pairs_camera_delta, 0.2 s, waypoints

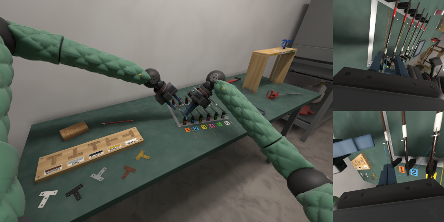R 101 9 745, -62 74 27, 74 44 51, 0. L 57 -34 793, 62 56 55, 74 -65 -18, 34. Camera 1278, 0 -84 -53

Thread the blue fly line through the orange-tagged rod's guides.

R: position x=+0 y=+0 z=+4 grip=+4 | L: position x=+0 y=+0 z=+0 rotation rx=+0.0 ry=-0.1 rz=+0.2 grip=-26
